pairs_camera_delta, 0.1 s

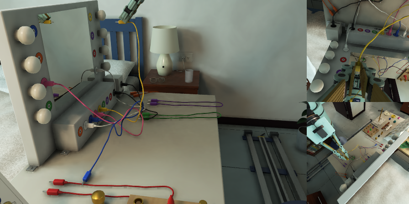R -99 -320 939, -61 68 41, -17 40 -90, 12. Camera 479, -2 -91 -41

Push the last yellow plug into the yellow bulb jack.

position x=-25 y=-22 z=+36 rotation rx=+0.5 ry=+0.4 rz=+0.2 grip=-12
